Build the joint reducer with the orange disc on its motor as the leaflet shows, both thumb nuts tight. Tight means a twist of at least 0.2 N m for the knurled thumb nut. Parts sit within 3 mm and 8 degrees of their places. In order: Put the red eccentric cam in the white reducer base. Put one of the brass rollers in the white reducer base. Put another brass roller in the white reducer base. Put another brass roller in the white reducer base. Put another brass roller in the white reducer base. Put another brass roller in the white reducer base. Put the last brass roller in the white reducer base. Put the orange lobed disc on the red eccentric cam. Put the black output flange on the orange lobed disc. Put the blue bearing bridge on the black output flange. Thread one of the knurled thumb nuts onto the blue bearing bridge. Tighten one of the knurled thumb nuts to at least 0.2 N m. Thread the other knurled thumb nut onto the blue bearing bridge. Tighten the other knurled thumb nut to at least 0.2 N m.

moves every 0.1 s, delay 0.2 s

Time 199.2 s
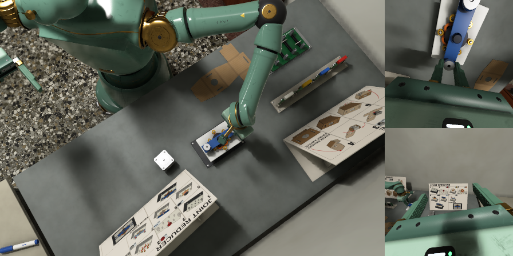C577 R399680305567514427430479432110e299709349 L538786315500600500447500585025e553700378

L499498501499554501500
L499498501499554501500
L499498501500554500500
L499498501500554500500e499497499
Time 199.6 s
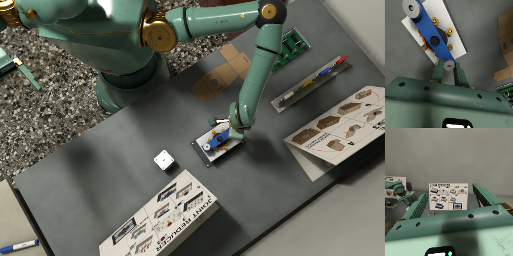C577 R399680305567514427430479431110e298709349 L538786315500600500525500597025e553698377

L499498501499554501500
L499498501499546501510
L500499501500508500500
L500499501500468500500e501504501
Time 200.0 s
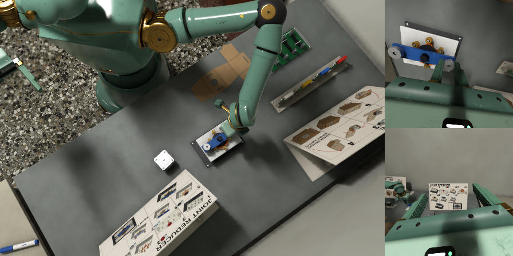C577 R398680305567514427430479432110e298709349 L538786314500600500587500550025e552696376

L500500500500449500500
L500500500500445500500
L500500501501444500500
L500499501501444500500e502506503
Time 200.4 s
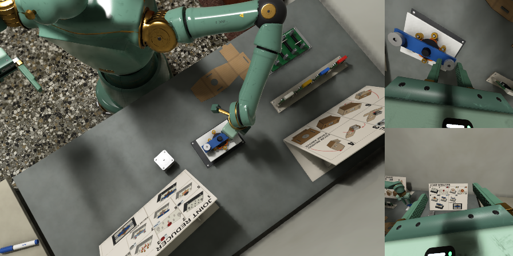C577 R399680305567514427430479431110e298709349 L538786314500600500557500582035e552697377

L500499501500444500500
L500499500500445500500
L500500500501445500500
L500500500501445499500e502506502
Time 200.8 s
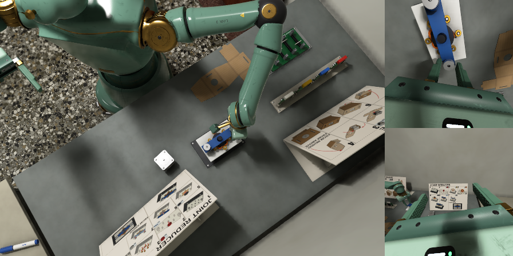C577 R399680305567514427430479431110e298709349 L538786315500600500477500597035e553699378

L500500500500445499500
L500499501500444500500
L500499501500444500500
L500499500500445499500e501506502
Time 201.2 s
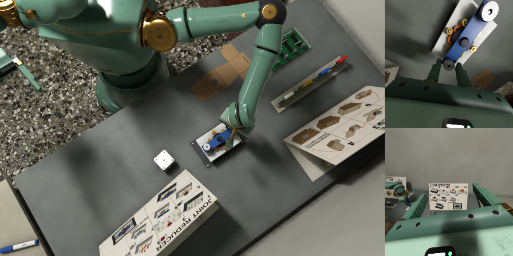C577 R398680305567514427430479431110e298709349 L538786315500600500413500549035e553701378

L500500500500445499500
L500500500501445500500
L500499500501445500500
L500499501500445500500e501506502
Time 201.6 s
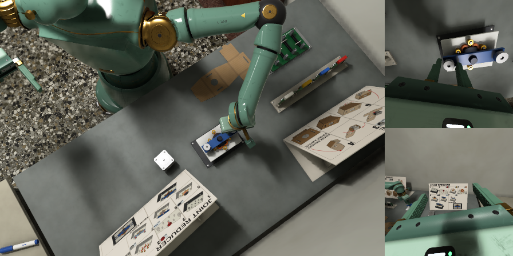C577 R398680305567514427430479431110e298709349 L538786315501600500405500469035e554702379

L500500501500445500500
L500500501500444500500
L500500500501444500500
L500499500501445500500e501507501
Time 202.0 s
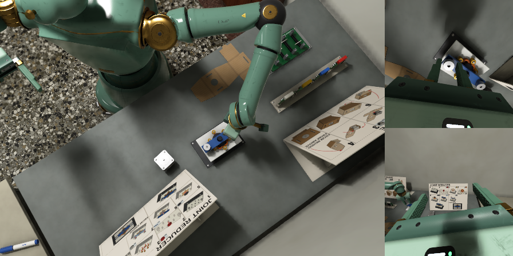C577 R398680305567514427430479431110e298709349 L538786315500600500458500409035e554704380

L500499500501445499500
L500499501500445499500
L499500500500445500500
L500500500500445500500e501506501
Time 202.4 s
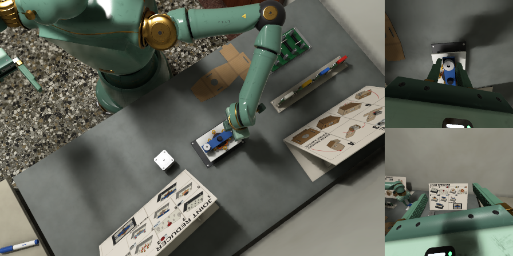C577 R398680305567514427430479431110e298709349 L538786315500600501539500408035e554707380

L500500500501444500500
L500499501500448500500
L500499501500468500500
L500499500500489500500
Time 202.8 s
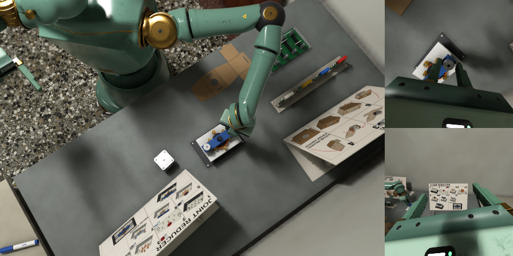C577 R398680305567514427430479431110e298709349 L538786315500600500594500466035e555708381

L500500500500498500500
hold
hold
L499499500500508500478
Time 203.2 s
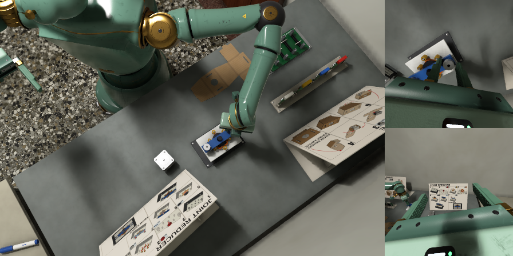C577 R398680305567514427430479431110e298709349 L538786315500600500599500484035e555709381

L499499500500518500500
L500499500499534500500e500501501
L500499500499547500500
L500499500500552500500
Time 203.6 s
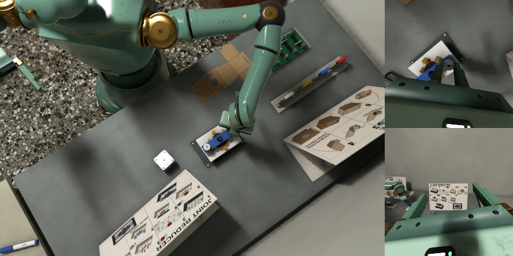C577 R399680305567514427430479431110e298709349 L538786315500600500594500466025e555708381

L500499500500554500500
L500499500499554500500
L500499500499554500500e499497499
L500499500500554500500
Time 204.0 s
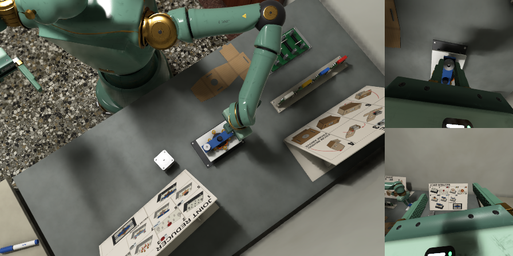C577 R398680305567514427430479432110e298709349 L538786315500600500543500410025e555707381

L500500500499554500500
L500500500499554501500
L500500500500554501500e500497499
L500500500499554500500
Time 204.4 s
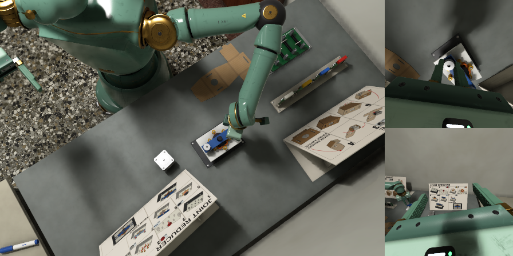C577 R398680305567514427430479432110e298709349 L538786315500600500465500406025e554705380

L500500500499554500500
L500500500499554501500
L500500500500554501500e499496499
L500500500499554500500
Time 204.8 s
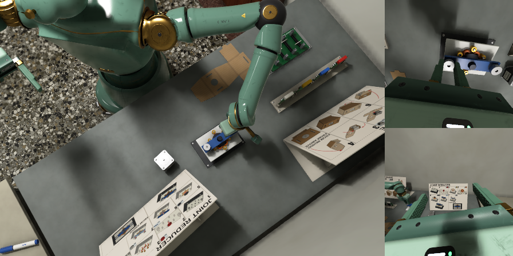C577 R398680305567514427430479432110e298709349 L538786315500600500408500461025e554703379

L500500500499553501500
L500500500500553501500e500498499
L500500500500554500500
L500500500499554500500
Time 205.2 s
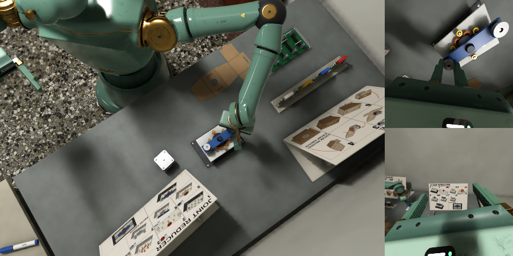C577 R398680305567514427430479432110e298709349 L538786315500600500408500539025e553701378

L500500500499554501500
L500500501500554500500e499498499
L500500501500554500500
L500500501500554500500
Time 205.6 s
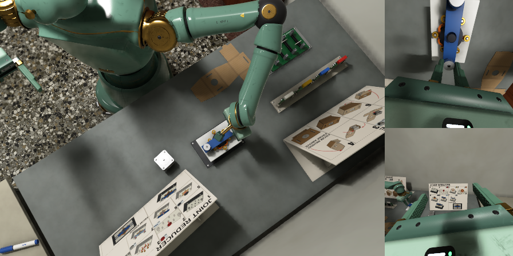C577 R398680305567514427430479432110e298709349 L538786315500600500464500593025e553699378

L500500501499554501500
L500500500499554501500e499497498
L500500500500554500500
L500500501500554500500
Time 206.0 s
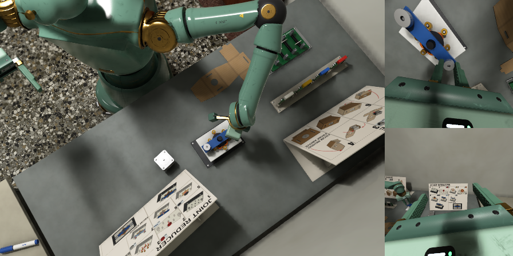C577 R398680305567514427430479432110e298709349 L538786315500600500542500591025e552697377

L500500501499546500510
L500500501500508500500e501502501
L500500501500468500500
L500499500500449500500
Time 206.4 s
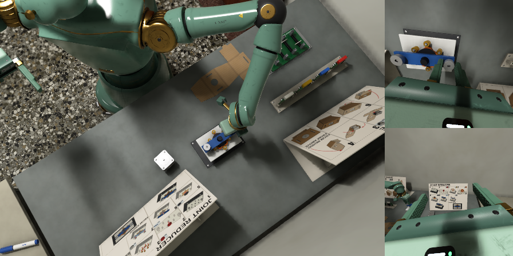C577 R398680305567514427430479431110e298709349 L538786315500600500590500544035e552695376

L500499500500445500500
L500500500501444500500e502506502
L500500500501444500500
L500499500500445499500
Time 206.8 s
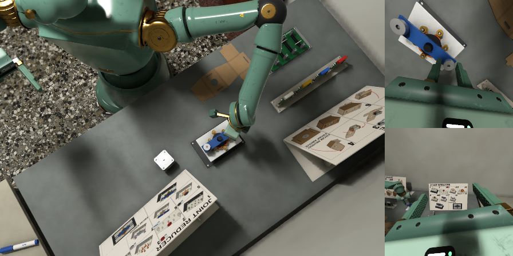C577 R398680305567514427430479431110e298709349 L538786315500600500537500593035e552697377

L500499501500445499500
L500500501500444500500e501506503
L500500500500444500500
L500500500500445500500
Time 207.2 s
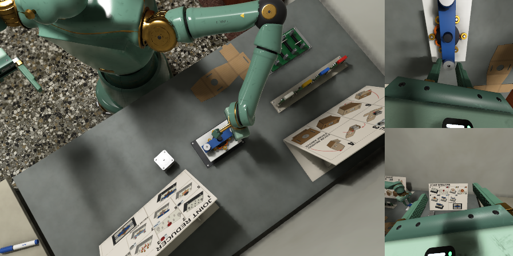C577 R398680305567514427430479432110e298709349 L538786315500600500457500590035e553698377

L499499500501445500500
L499499500501445500500e502507502
L500499500500445500500
L501500500500445499500
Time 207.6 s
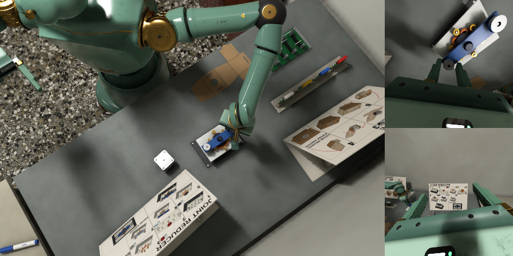C577 R398680305567514427430479432110e298709349 L538786315500600500404500529035e553700378

L500500501500445499500
L499500501500444500500e501506502
L500499500501444500500
L501499500501445500500
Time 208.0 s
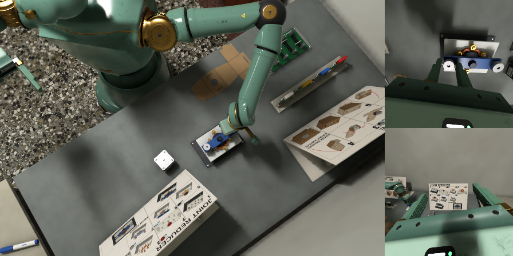C577 R398680305567514427430479431110e298709349 L538786315500600500414500449035e554703379

L500500500500445500500
L500500501500445499500e501506503
L500499501501445500500
L500499500501445500500
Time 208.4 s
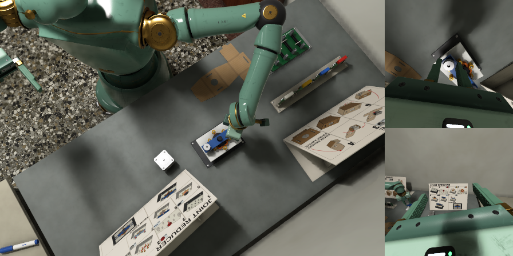C577 R398680305567514427430479431110e298709349 L538786315500600500479500402035e554704380

L500500500500444500500
L499500500500445500500e501507502
L500499501501445500500
L500499500501445500500
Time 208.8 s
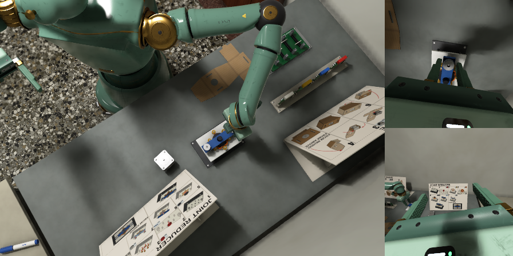C577 R398680305567514427430479431110e298709349 L538786315500600500558500419035e554706381

L500500500500448500500
L500500500500467500500
hold
hold
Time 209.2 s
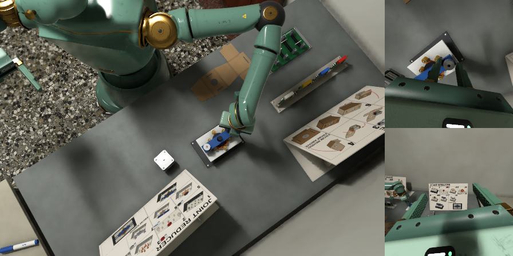C577 R398680305567514427430479431110e298709349 L538786315500600500598500481035e555709381

hold
L499499501500508500478
L499499501500518499500
L500499500500533500500e500499499
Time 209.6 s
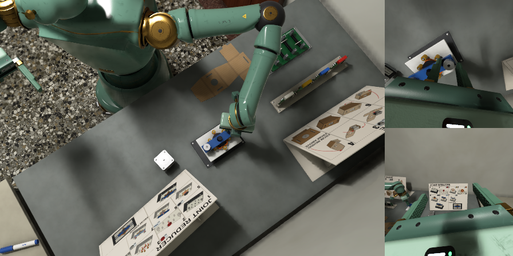C577 R398680305567514427430479431110e298709349 L538786315500600500599500484034e555709381

L500499500500546500500
L500499500499553500500
L500499500499554500500e500498501
L500499500499554500500
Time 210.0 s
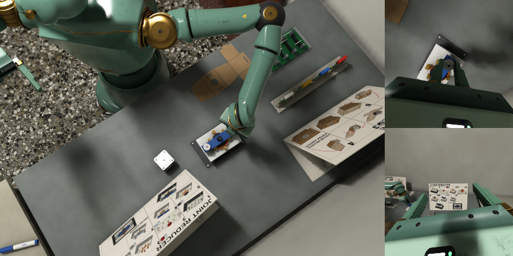C577 R398680305567514427430479431110e298709349 L538786315500600500576500435025e555708381

L500499500499554500500
L500499500499554500500
L500499500499554500500
L500499500499554500500
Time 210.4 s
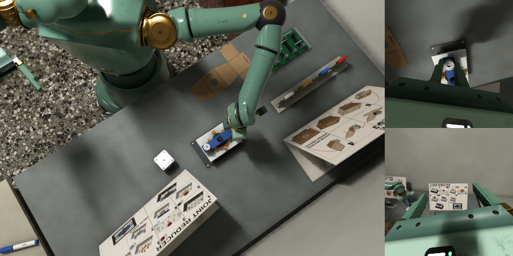C577 R398680305567514427430479432110e298709349 L538786315500600500506500400025e555706380

L500499500499554500500e499497500
L500499500499554500500
L500499500499554500500
L500499500499554501500
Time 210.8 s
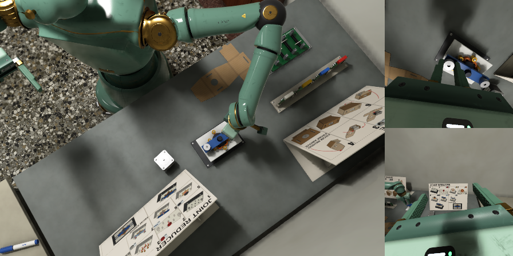C577 R398680305567514427430479432110e298709349 L538786315500600500432500427025e554704379

L500500500499554501500e500498500
L499500500499553501500
L499500500499553501500
L499500500500554501500
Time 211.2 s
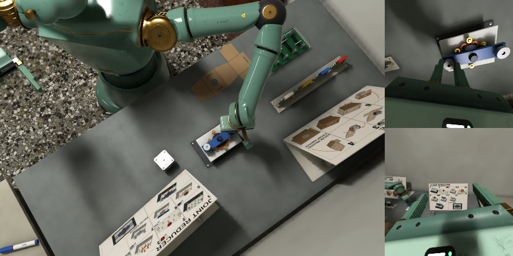C577 R398680305567514427430479432110e298708349 L538786315500600500400500498025e554702379

L499500500500554501500
L499500500499554501500e499498499
L499500500499554501500
L499500500500554501500
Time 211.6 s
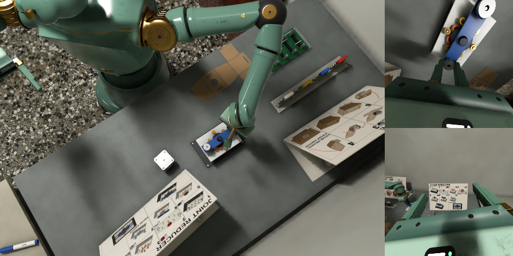C577 R398680305567514427430479432110e298709349 L538786315500600500429500571025e553700378

L499500500500554500500
L499500501500554500500e499497498
L499500501500554501500
L499500501500554501500
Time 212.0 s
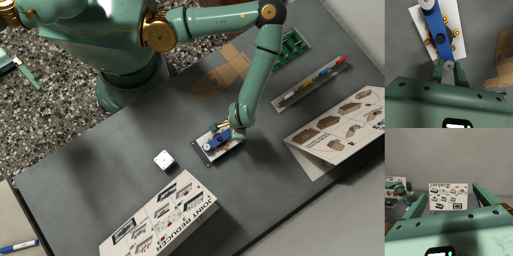C577 R398680305567514427430479432110e298709349 L538786315500600500502500600025e553698377

L499500501499554501500e499498499
L499500501499554501500
L499500501500546500510
L499500501500508500509
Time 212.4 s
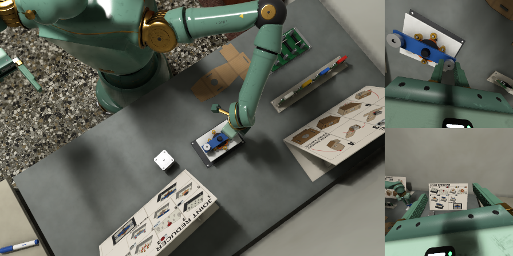C577 R398680305567514427430479432110e298709349 L538786315500600500574500568025e552697376

L499500501500468500500e501504501
L500499500500448500500
L501500500500445500500
L501500500500445500500e502505503
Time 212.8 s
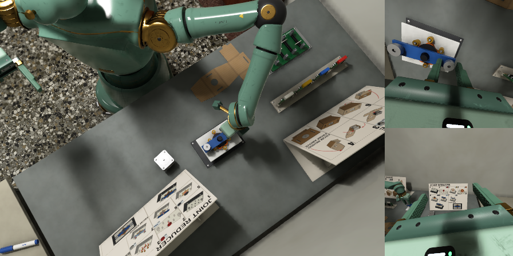C577 R398680305567514427430479431110e298709349 L537786315500600500570500571034e552696376

L500499501501445500500
L500499501501444500500
L500500500500444500500
L500500500500445499500e501506503
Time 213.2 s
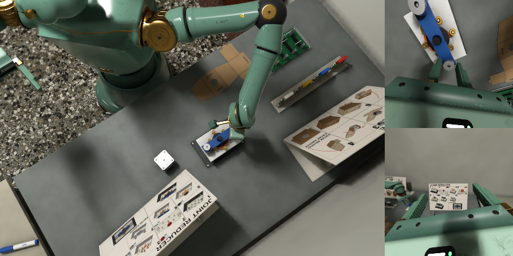C577 R398680305567514427430479431110e298708349 L538786315500600501495499600034e553698377

L500499500500445499500
L499499500500445500500
L500500501500444500500
L500500501500444500500e502507503
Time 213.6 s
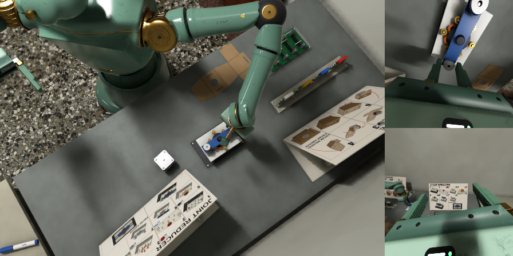C577 R398680305567514427430479431110e298709349 L538786314500600500423500564034e553700378

L500499500500445500500
L500499500501445500500
L500500501501445500500
L500500500500445499500
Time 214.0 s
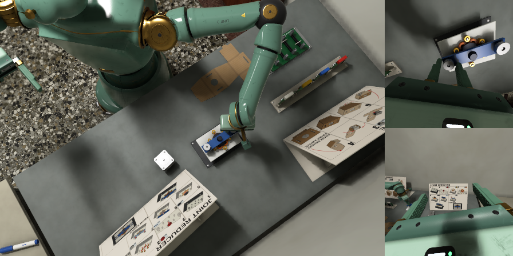C577 R399680305567514427430479431110e298708349 L538786315500600499401500487034e554702379

L500500500500445499500e501506502
L500499500500445500500
L500499500501444500500
L500500501501444500500
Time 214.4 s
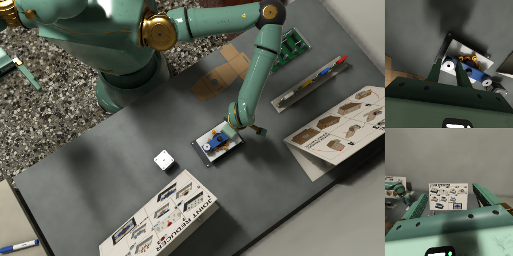C577 R398680305567514427430479432110e298709349 L538786315500600499442500418034e554704380

L500500501500445500500e501507502
L500499500500445500500
L500499500500445500500
L500500501501445500500
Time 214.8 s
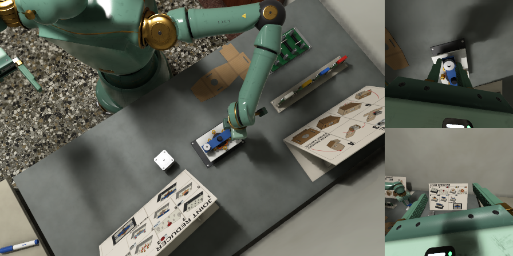C577 R398680305567514427430479431110e298709349 L538786315500600500522500402034e554706380

L500500501501445500500e501507501
L500500500500445500500
L500499500500448500500
L500499501501467500500
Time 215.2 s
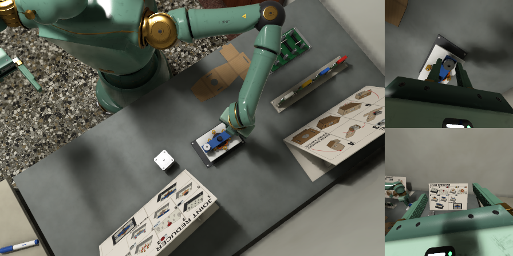C577 R398680305567514427430479431110e298709349 L538786315500600500586500449034e555708381

hold
L500500500
L500500500500500500500
hold
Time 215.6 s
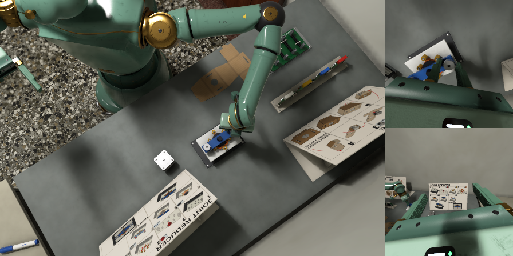C577 R398680305567514427430479431110e298709349 L538786315500600500599500487034e555709381

hold
L500499501499508500478
L500499501499518500500
L500499500499533500500
L500500500500547500500e500498499
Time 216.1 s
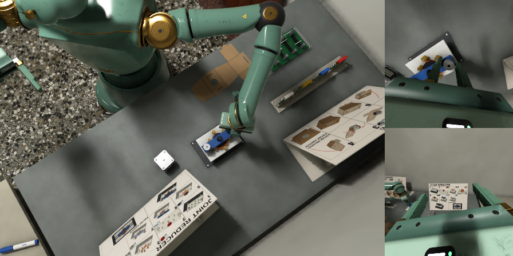C577 R398680305567514427430479431110e298709349 L538786315500600500598500479034e555709381

L500500500500553500500
L500500500500554500500
L500500500500554500500
L500500500499554501500e499496499
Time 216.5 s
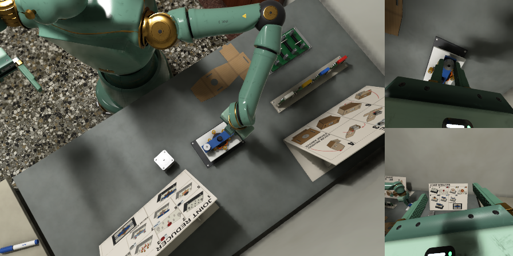C577 R398680305567514427430479431110e298709349 L538786315500600500562500422025e555707381

L500500501499553501500
L500500501499554500500
L500500501499554500500e499498498
L500500500500554500500
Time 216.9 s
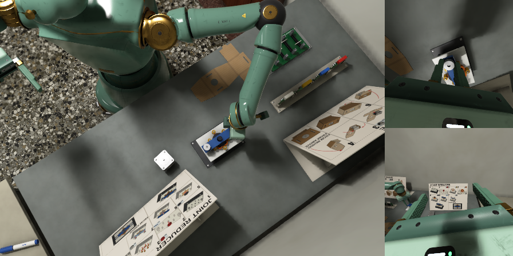C577 R398680305567514427430479432110e298709349 L538786315499600500487500401025e554705380

L500500500499554500500
L500500501499554500500
L500500501499554500500e499497498
L500500501500554501500
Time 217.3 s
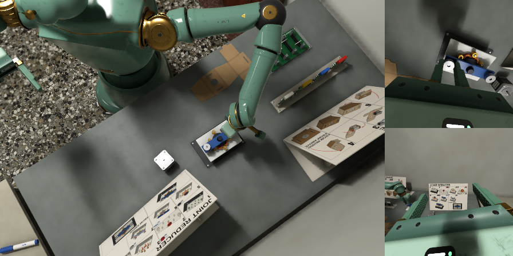C577 R398680305567514427430479432110e298709349 L538786315500600500419500441025e554703379

L500500501500554501500
L500500501500553501500
L500500501499553500500e499498499
L500500501499554501500
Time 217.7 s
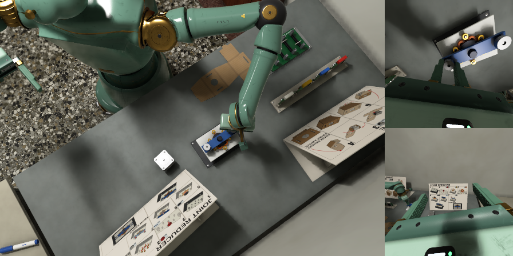C577 R398680305567514427430479432110e298709349 L538786315500600501401500517025e554701378

L500500501500554501500
L500500501500554500500
L500500501500554500500e499498498
L500500501500554500500
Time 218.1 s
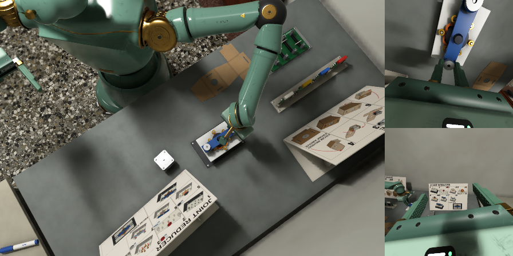C577 R398680305567514427430479432110e298709349 L538786315500600500444500583025e553700378

L500500501500554500500
L500501501500554500500
L500501501499554500500e499498498
L500501501499554501500
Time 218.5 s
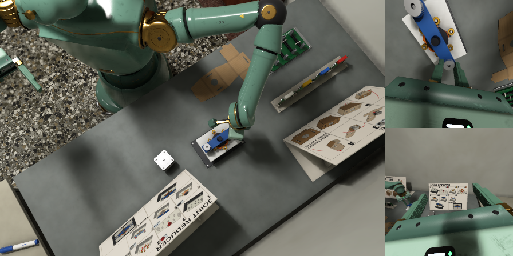C577 R398680305567514427430479432110e298709349 L538786315501600500521500598025e553698377

L500501501500554501500
L500500501500549500510
L500500501500525500509
L500500500500487500500
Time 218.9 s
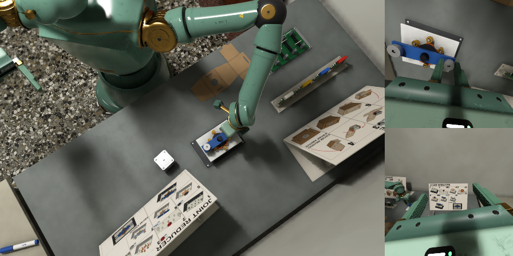C577 R398680305567514427430479432110e298709349 L538786315500600500584500554025e552696376

hold
L500499500
hold
hold
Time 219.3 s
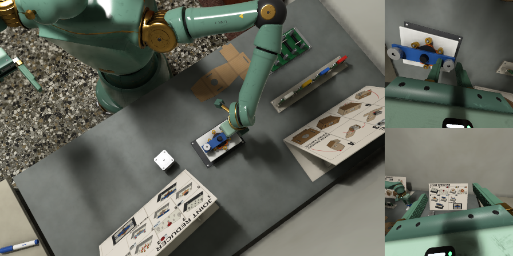C577 R398680305567514427430479431110e298709349 L538786315500600500582500557034e552696376

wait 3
L500500500500492500500
L500500500500483500500
L500499500501474500500
L500499500501467500500e502505502
